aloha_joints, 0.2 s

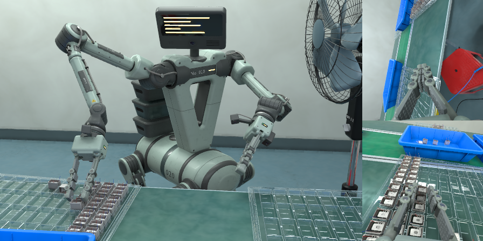R joints 15 122 -48 107 39 -30 -76, 465 -722 49, 56 -58 -59, -75 -65 -8, 29. L joints 68 -9 -57 64 -117 51 -67, 656 -324 70, 31 -81 -50, -69 17 -71, 0. Torso joints 202. Camera 1359 -1088 555, -74 59 -32, 62 78 -1
[1.182, -0.157, -0.988, 1.114, -2.049, 0.885, -1.161, 0.00, 0.254, 2.122, -0.830, 1.869, 0.681, -0.532, -1.318, 0.25, 0.202]

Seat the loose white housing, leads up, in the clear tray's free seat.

[1.182, -0.157, -0.988, 1.114, -2.050, 0.885, -1.160, 0.00, 0.308, 2.101, -0.880, 1.866, 0.635, -0.508, -1.277, 0.20, 0.202]
